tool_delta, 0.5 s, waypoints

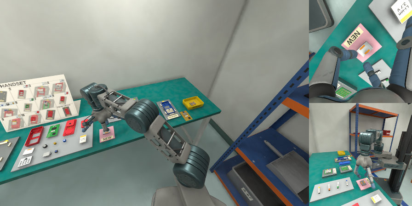R -291 581 431, -1 100 1, -34 -1 94, 28, tips 0 -23 157, 124 0 138, 0 24 157, -124 0 138. Camera 648, 0 67 74, 100 0 0

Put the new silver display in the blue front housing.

R512500515501500500499t500500500i500500500m500500500r500500500
